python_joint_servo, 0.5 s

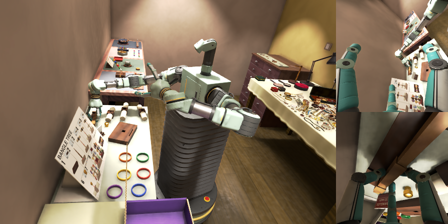R joints 62 40 -52 52 108 -101 -123, 620 -370 28, 10 27 -96, -94 35 0, 33, tips 0 -25 147, 21 12 147, -21 12 147. L joints 120 61 -106 106 -10 55 154, 445 120 498, 1 -100 -7, -92 2 -40, 142, tips 0 82 147, 71 -41 147, -71 -41 147. Torso joints 311. Base. Camera 852 984 890, -45 -74 -49, -88 46 11
right.servo_j([1.087, 0.690, -0.904, 0.910, 1.882, -1.767, -2.155])
right.gripper.move(0.033)
right.move_thumb(0.000, -0.025, 0.147)
right.move_index(0.021, 0.012, 0.147)
right.move_middle(-0.021, 0.012, 0.147)
left.servo_j([2.095, 1.073, -1.852, 1.851, -0.166, 0.954, 2.690])
left.gripper.move(0.142)
left.move_thumb(0.000, 0.082, 0.147)
left.move_index(0.071, -0.041, 0.147)
left.move_middle(-0.071, -0.041, 0.147)
torso.move(0.311)
base.move(0.000, 0.000, 0.000)

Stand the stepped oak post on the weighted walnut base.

right.servo_j([1.087, 0.691, -0.904, 0.911, 1.882, -1.767, -2.155])
right.gripper.move(0.025)
right.move_thumb(0.000, -0.024, 0.146)
right.move_index(0.012, 0.007, 0.147)
right.move_middle(-0.020, 0.011, 0.147)
